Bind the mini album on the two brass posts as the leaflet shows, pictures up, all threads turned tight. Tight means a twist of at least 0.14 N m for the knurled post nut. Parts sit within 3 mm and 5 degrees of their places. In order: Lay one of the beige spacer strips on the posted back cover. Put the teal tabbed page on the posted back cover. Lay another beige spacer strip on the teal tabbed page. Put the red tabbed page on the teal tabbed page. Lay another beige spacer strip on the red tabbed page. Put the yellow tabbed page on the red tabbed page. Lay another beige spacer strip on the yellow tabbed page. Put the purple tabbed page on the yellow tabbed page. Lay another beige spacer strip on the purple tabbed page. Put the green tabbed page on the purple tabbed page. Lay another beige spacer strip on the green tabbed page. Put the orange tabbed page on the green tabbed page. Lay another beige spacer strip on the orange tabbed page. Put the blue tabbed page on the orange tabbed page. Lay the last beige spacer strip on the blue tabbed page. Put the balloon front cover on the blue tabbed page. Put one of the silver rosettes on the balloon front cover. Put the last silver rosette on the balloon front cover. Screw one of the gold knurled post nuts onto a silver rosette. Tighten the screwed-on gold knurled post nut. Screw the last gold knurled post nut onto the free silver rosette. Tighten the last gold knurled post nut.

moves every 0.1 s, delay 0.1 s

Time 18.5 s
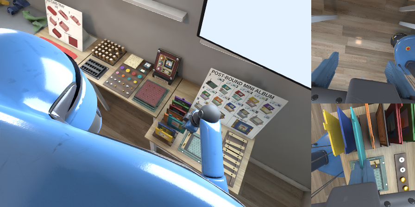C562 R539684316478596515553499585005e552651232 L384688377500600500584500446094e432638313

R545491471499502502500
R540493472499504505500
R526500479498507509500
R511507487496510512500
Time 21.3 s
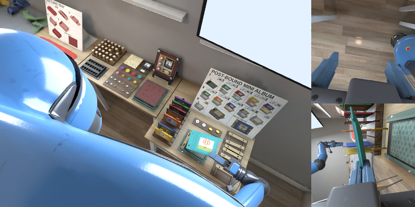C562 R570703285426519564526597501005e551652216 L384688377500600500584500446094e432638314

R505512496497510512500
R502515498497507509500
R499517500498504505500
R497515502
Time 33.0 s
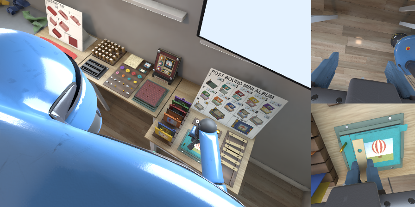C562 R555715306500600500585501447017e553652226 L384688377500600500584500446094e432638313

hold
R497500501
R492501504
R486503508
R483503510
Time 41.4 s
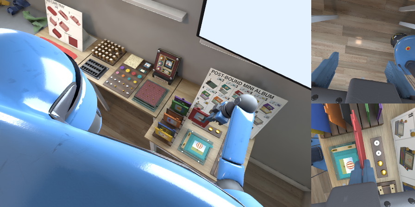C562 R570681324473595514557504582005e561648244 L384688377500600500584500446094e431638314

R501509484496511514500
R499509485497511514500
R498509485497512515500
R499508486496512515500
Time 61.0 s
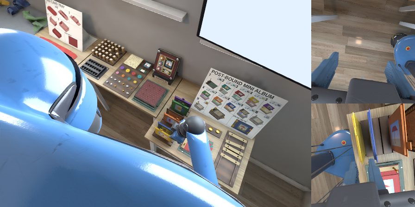C562 R522690307477596513552501585023e551652223 L384688377500600500584500446094e432638314

hold
R499506500501500500500
R498513500
R496519501
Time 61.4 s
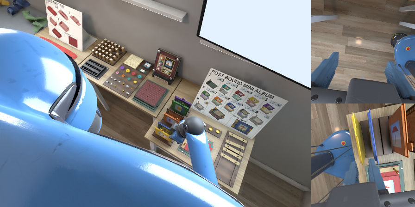C562 R522692307477596514552500585023e551652222 L384688377500600500584500446094e432638314

R495522503
R495520503
R496514502
R498507501
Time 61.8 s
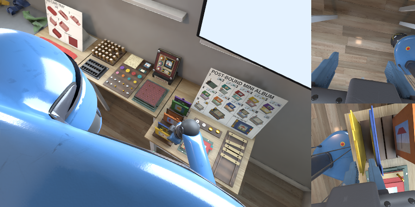C562 R520701308477596514552500585023e551652222 L384688377500600500584500446094e432638313

R500502500
hold
hold
R500500500501500500477
hold
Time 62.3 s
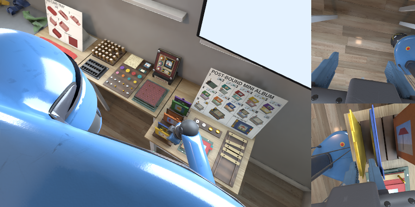C562 R520702308477596514552500585023e551652222 L384688377500600500584500446094e432638314

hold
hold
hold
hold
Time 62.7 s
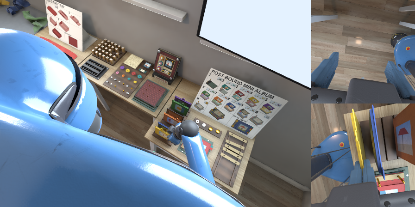C562 R520702308477596515552500585005e551652222 L384688377500600500584500446094e432638314

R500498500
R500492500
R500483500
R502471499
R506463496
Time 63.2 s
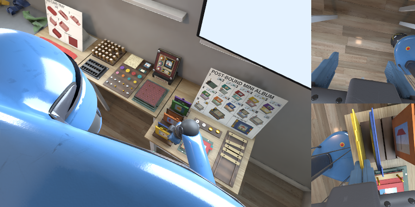C562 R520698308477596515552499585006e551652222 L384688377500600500584500446094e432638313

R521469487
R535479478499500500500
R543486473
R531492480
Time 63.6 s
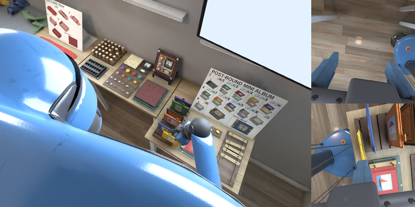C562 R529685303477596515553500585000e552652218 L384688377500600500584500446094e432638313

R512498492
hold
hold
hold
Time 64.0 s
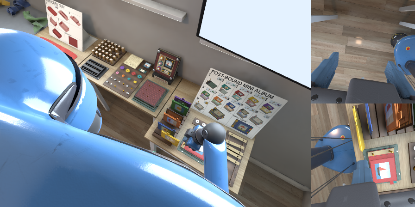C562 R536683298477596515553500585000e552652214 L384688377500600500584500446094e431638314

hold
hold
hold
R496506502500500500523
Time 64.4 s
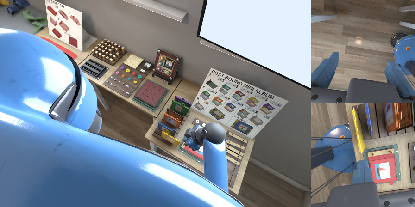C562 R536683298477596514553500585000e552652214 L384688377500600500584500446094e432638313

R492513505
R491516506
R491514505
R495508503
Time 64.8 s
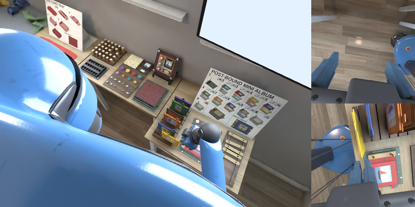C562 R534688300477596514552500585015e552652214 L384688377500600500584500446094e432638314

hold
R500500500
hold
hold
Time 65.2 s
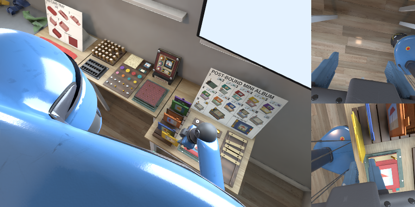C562 R532690301477596514553500585023e552652215 L384688377500600500584500446094e432638314

hold
R498505501500501500500
R495512502
R494519502
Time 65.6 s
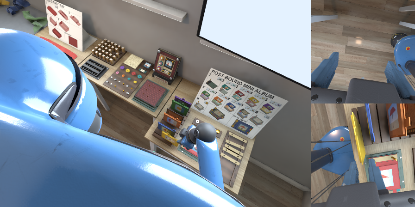C562 R532692301477596514553500585023e552652215 L384688377500600500584500446094e432638313

R495522503
R496520503
R496515502
R498508501
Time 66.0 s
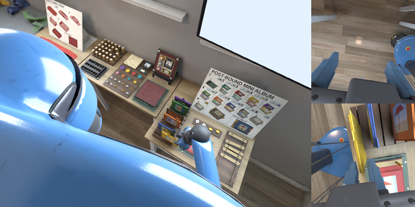C562 R529701302477596514553500585023e552652215 L384688377500600500584500446094e432638314

hold
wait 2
R500500499500500500477
hold
R500499500
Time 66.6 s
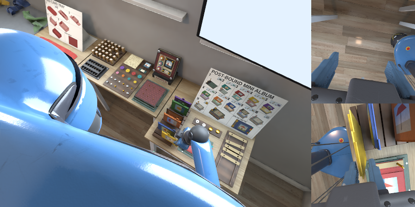C562 R529702302477596514553500585023e552652215 L384688377500600500584500446094e432638314

hold
hold
R500500500
R500496500
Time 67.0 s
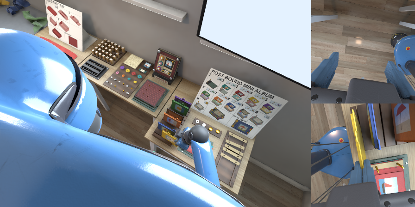C562 R529702302477596514553500585005e552652215 L384688377500600500584500446094e432638314

R500488500
R501477500
R503466498
R512465492
